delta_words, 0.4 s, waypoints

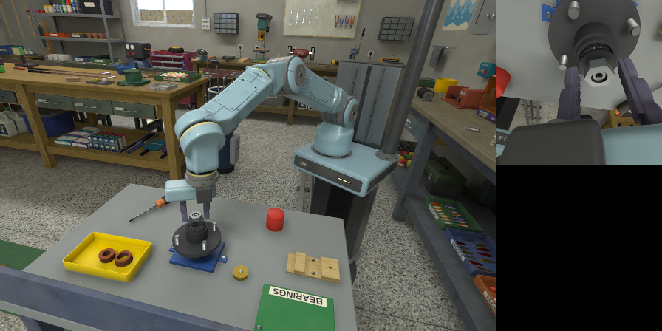R -90 380 485, -1 100 0, -97 -1 -23, 37. Camera 505, 1 46 89, 100 -3 0

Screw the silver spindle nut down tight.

R left 9 away 13 ccw 48
